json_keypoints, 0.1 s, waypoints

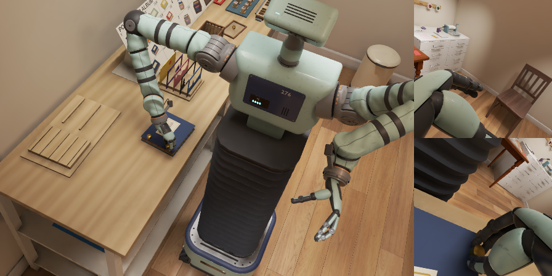R 136 -331 37, 0 0 -100, 50 87 0, 9, tips 13 27 104, 20 49 105, 5 49 105. L 497 207 498, 68 -58 -44, -61 -78 9, 81, tips 13 10 103, 18 -89 104, 3 -89 105. Base. Camera 1059 99 1322, -62 -18 -76, -41 90 11
{"right": {"points": [135.9, -330.4, 157.4, 128.5, -343.7, 37.4, 143.1, -318.4, 37.3], "thumb": [12.7, 27.1, 104.2], "index": [19.9, 48.9, 104.7], "middle": [4.9, 48.9, 105.1]}, "left": {"points": [415.3, 276.8, 550.6, 466.2, 167.3, 502.2, 528.0, 246.1, 493.2], "thumb": [12.7, 10.3, 103.3], "index": [17.8, -89.0, 104.3], "middle": [3.4, -89.5, 105.3]}, "base": [0.0, 0.0, 0.000]}

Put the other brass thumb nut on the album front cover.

{"right": {"points": [132.9, -333.5, 157.0, 128.2, -341.8, 36.9, 138.2, -324.5, 37.0], "thumb": [12.7, 38.6, 100.3], "index": [18.7, 43.3, 102.8], "middle": [4.9, 44.6, 103.7]}, "left": {"points": [415.8, 275.6, 550.6, 466.8, 166.2, 502.1, 528.5, 245.1, 493.1]}, "base": [-0.1, -0.1, -0.001]}
